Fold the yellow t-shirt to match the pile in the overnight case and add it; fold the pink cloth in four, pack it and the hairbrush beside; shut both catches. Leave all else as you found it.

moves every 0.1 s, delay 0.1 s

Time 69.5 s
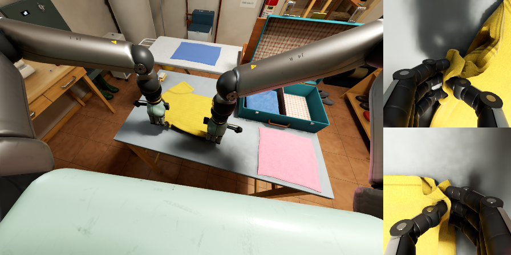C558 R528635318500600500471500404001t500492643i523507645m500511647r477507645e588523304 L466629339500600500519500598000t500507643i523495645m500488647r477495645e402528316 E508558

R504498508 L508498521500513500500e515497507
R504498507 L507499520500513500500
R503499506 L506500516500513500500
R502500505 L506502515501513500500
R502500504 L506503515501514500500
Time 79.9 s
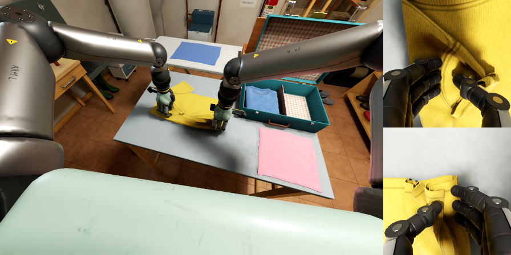C558 R536636337500600500473500404013t500484645i523514646m500515646r477515646e590524303 L470638362500600500547500588015t500517645i523484646m500484647r477484646e416532323 E508558

L502501501t500505500i500496500m500495500r500495500
R500500498t500497500i500503500m500503500r500503500 L502501501t500503500i500498500m500497500r500497500
R500500497 L501501501t500507500i500495500m500494500r500494500
Rt500497500i500503500m500503500r500503500 L501500501t500505500i500497500m500496500r500497500
L501500502t500509500i500494500m500493500r500493500
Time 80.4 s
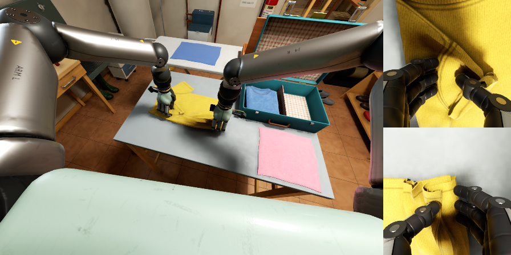C558 R536636336500600500473500404020t500480645i523518646m500518646r477518646e590525303 L471638363500600500547500588024t500521645i523479646m500479647r477479646e417533324 E508558

R501500498t500496500i500503500m500503500r500503500 L501500502t500506500i500496500m500495500r500496500
Rt500497500 L502500501t500509500i500493500m500492500r500492500
R500500498t500497500i500503500m500503500r500503500 L502500501m500494500
L501500501t500510500i500491500m500491500r500491500
R500500497t500497500i500503500m500503500r500503500 L501501501
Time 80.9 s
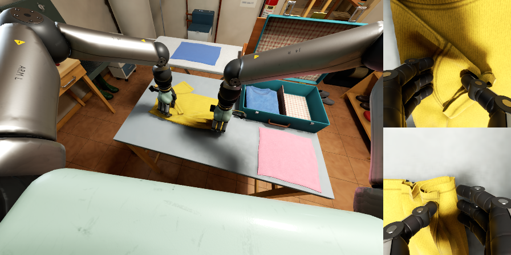C558 R536636336500600500473500404027t500477645i523522647m500522646r477522646e590525303 L471638364500600500547500588041t500530644i523472646m500472646r477472646e418533324 E508558

L501500501t500509500i500491500m500492500r500492500
R500499498t500496500i500503500m500503500r500503500 L501500501t500509500i500491500m500492500r500492500
R500499498 L501500501t500509501i500491501m500492501r500492501
R500500498t500497500i500503500m500503500r500503500 L501500501t500509501i500491500m500491500r500491501
L501500501t500508501i500493500
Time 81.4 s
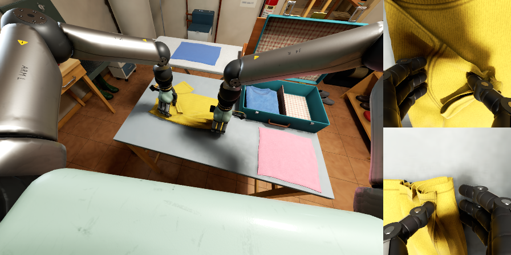C558 R536637335500600500473500404035t500473645i523525647m500525647r477525647e590525303 L472639365500600500547500588059t500539644i523462646m500462646r477463646e419533325 E508558

R500500498t500497500i500503500m500503500r500503500 L502500501t500510500i500492500m500492500r500491500
L502500502
R500500498t500497500i500503500m500503500r500503500 Lt500509500i500494500m500493500r500492500
L501500501t500503500i500497500m500497500r500497500
R500499498t500497500i500503500m500503500r500503500 L501500501t500503500i500497500m500497500r500497500
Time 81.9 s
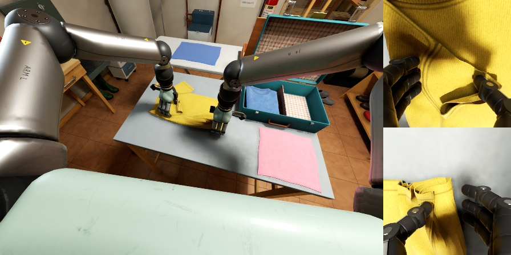C558 R535637334500600500473500404041t500470645i523529647m500529647r477529647e590525303 L473639367500600500547500588076t500548645i523454646m500454646r477454647e420534325 E508558

R500499498t500497500 L501500501t500498500i500501500m500501500r500501500
R500500498t500497500i500503500m500503500r500503500 L501500501r500501500
Rt500497500 L502500501t500499500i500501500m500501500r500501500
R500500498t500497500i500503500m500503500r500503500 L502500502t500503500i500498500m500498500r500497500
R500500498t500497500 L502500502m500497500
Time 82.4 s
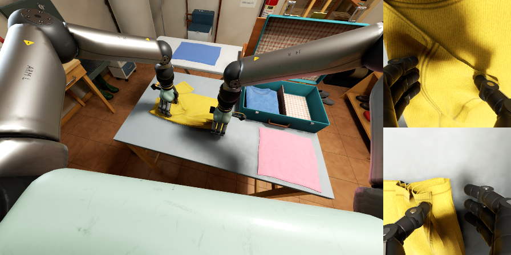C558 R535637334500600500473500404048t500467645i523532647m500532647r477532647e590525303 L473639368500600500547500588077t500548645i523452646m500453646r477453647e422534325 E508558

R500500498t500497500i500503500m500503500r500503500 L502500502t500505500i500497500m500496500r500496500
Rt500497500 Lt500507500i500496500m500495500r500495500
R500500498t500496500i500503500m500503500r500503500 L501500501m500497501r500496500
Rt500495500 L501500502t500509499i500494500m500494500r500493500
R500500498t500495500i500503500m500503500r500503500 L501500502t500506499i500498500m500497500r500496500
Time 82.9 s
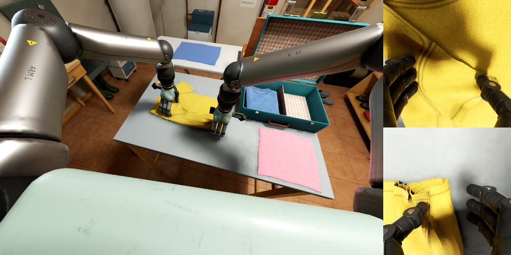C558 R535637333500600500473500404054t500463645i523535647m500536647r477536647e590525303 L474639369500600500547500588086t500552645i523448646m500448646r477449647e423534326 E508558

R500499498t500494500i500503500m500503500r500503500 L501500501t500509499i500495500m500494500r500494500
R500500498 L501500500t500508499i500495500m500494500r500494499
L501500500t500507499i500495500r500494499
Rt500500501 Lt500504500m500496500r500495500
Lt500499501m500498500r500497500
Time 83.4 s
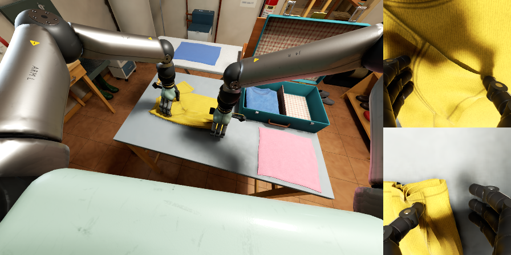C558 R535638333500600500473500404063t500458645i523539647m500539647r477539647e590525303 L475639370500600500547500588102t500561644i523442646m500442647r477442646e424534326 E508558

Rt500502500 Lt500497501
Rt500502500 Lt500495501m500498500
Lt500492501i500503501m500502500r500503501
Lt500489501i500505501m500504501r500505501
Lt500488501i500506501m500506501r500507501
Rt500501500 L500500499
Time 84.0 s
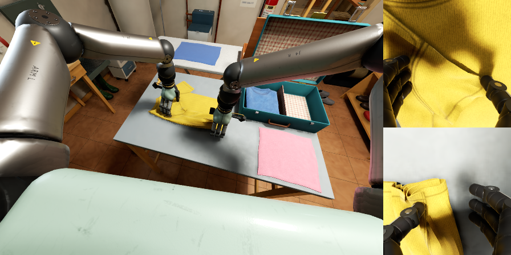C558 R535638333500600500473500404062t500459645i523539647m500539647r477539647e590525303 L475639370500600500547500588097t500556645i523441647m500441647r477441647e424534326 E508558

hold
Lt500497500i500503500
Lt500500499i500502500r500501500
Lt500502500m500501500
Lt500503500
Lt500503500
Lt500503500
Li500500499
Lt500503500m500500499
Lr500500499
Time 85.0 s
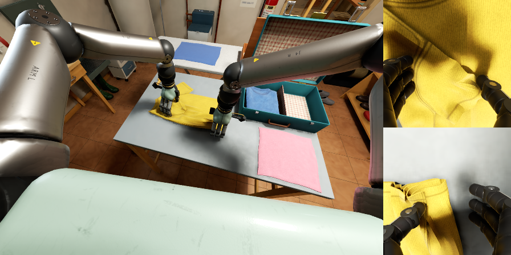C558 R535638333500600500473500404062t500459645i523539647m500539647r477539647e590525303 L475639370500600499547501588090t500552646i523445646m500444647r477445647e424534326 E508558

hold
hold
Lt500501499r500501500
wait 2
R500500499
hold
R500500497
R500500495
R499500494
R499500494
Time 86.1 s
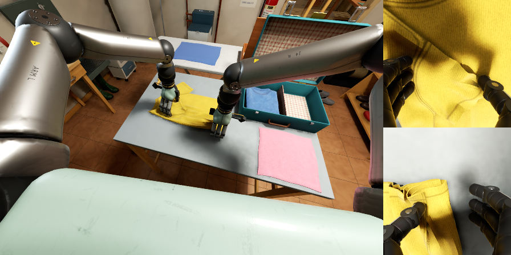C558 R535638332500600500473500404062t500459645i523539647m500539647r477539647e591525303 L475639370500600500547500588092t500553645i523445646m500444646r477444646e424534326 E508558

R499499493
R499500493t500500499
R499500494
R499500494
R499500494
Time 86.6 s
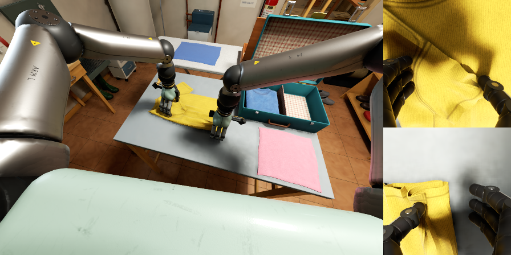C558 R534638329500600500473500404062t500459645i523539647m500539647r477539647e591525303 L475639370500600500547500588092t500553645i523445646m500444646r477444646e424534326 E508558

R499500493
R499499493
R499500494t500501501
R499500494
R499500493
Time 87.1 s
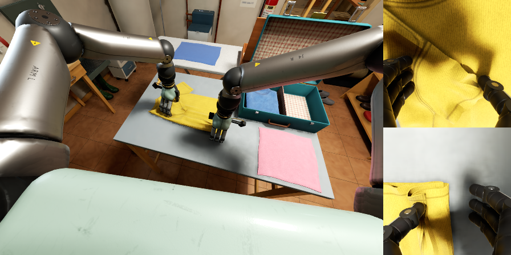C558 R534638326500600500473500404062t500459644i523539647m500539647r477539647e591526303 L475639370500600500547500588092t500553645i523445646m500444646r477444646e424534326 E508558

R499500493
R499500494
R499500494
R499500493
R499500493
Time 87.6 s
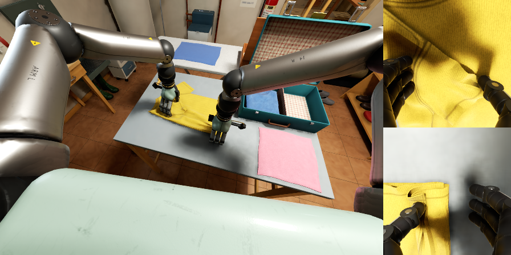C558 R533638323500600500473500404062t500459645i523539647m500539647r477539647e592526303 L475639370500600500547500588092t500553645i523445646m500444646r477444646e424534326 E508558

R499500494
R499500495
R500500497
hold
Rt500502500
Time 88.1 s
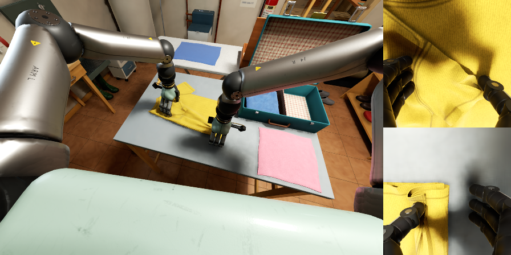C558 R533638321500600500473500404062t500459645i523539647m500539647r477539647e592526303 L475639370500600500547500588092t500553645i523445646m500444646r477444646e424534326 E508558

hold
R500496499 L500496499
R500491499m500499500r500499500 L500490499
R500487499 L501485499t500501500
R501485499i500499500 L501483499i500502500m500502500r500502500
R501484499t500502500m500499500r500499500 L500483499500501500500t500502500r500501500
R501485500500500501500t500501500 L500485499500502500500t500501500r500502500
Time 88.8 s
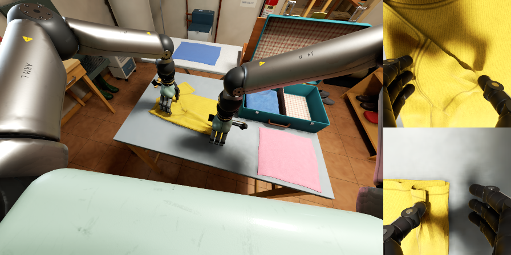C558 R533634321500600500473500404060t500460645i523539647m500538647r477538647e593523302 L475634370500600500547500588092t500554645i523445646m500444646r477445646e423531325 E508558

R503487501t500502500i500497500m500497500r500497500 L500486499500503500500t500498500i500504500m500504500r500504500
R504488501t500503500i500498500m500498500r500498500 L500487499500503500500t500499501i500503501m500502501r500502501
R504488502t500501500i500499500m500499500r500499500 L500488499500503500500t500501500m500501500
R505489502t500503500i500497500m500497500r500497500 L499489498500503500500t500498500i500504500m500503500r500504500
R506490503t500502500i500499500m500499500r500499500 L499490498500502500500t500496500i500505500m500505500
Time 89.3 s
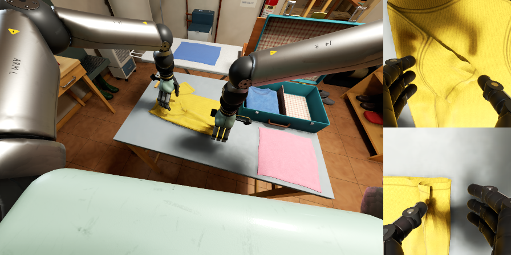C558 R534626322500600500473500404056t500462645i523537647m500537647r477537647e595519299 L475626370500600500552500586089t500554645i523449647m500447647r477448647e422527324 E508558

R506491503t500505499i500497500m500497500r500497500 L500491498500502500500t500495500i500505500m500506500r500504500
R507491504t500502500 L501491498500503500500t500493500i500505500m500505500r500505500
R508492505t500504500i500495500m500495500r500495500 L500492497500503500500t500492500i500505500m500505500r500505500
R509493505t500504500i500495500m500495500r500495500 L500493497500503500500t500491500i500505500m500505500r500505500
R510495505t500503500i500499500m500499500r500499500e504495496 L500494497t500492500i500505500m500505500r500505500
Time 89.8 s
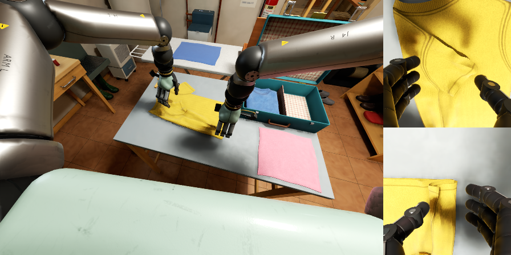C558 R538622325499600500473500404050t500466645i523534647m500533647r477533647e598516296 L474622369500600500556500583076t500548645i523456646m500454646r477454647e422525323 E508558

R511495506t500501500i500499500m500499500r500499500 L499495497501502500500t500493500i500505500m500505500r500505500
R512496507t500503500i500497500m500497500r500497500 L499496497501503500500t500496500i500505500m500505500r500505500
R511497507t500502500i500499500m500499500r500499500 L499497497500503500500t500496500i500505500m500505500r500505500
R511498506t500505499i500497499m500497499r500497499 L499498497500502500500t500495500i500505500m500505500r500505500
R509499505t500502500i500498500m500498500r500498500 L499498497500502500500i500505500m500505500r500505500
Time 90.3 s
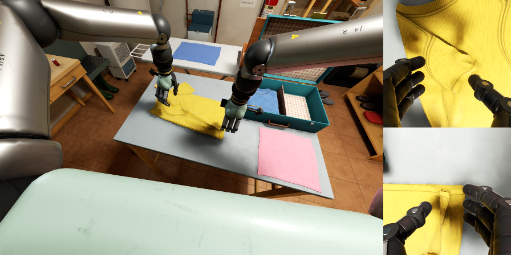C558 R544620328499600500473500404042t500469645i523530647m500530647r477530647e601515294 L474620368500600501560499580061t500539645i523462647m500461646r477461647e421523322 E508558

R506499503i500499500m500499500r500499500 Lm500505500r500505500
R503499501t500504499i500498500m500498500r500498500 Lt500496499i500502500m500502500r500502500
Rt500501500 Lt500499500
Rt500502500i500499500m500499500r500499500 Lm500501500r500501500
Rt500499500
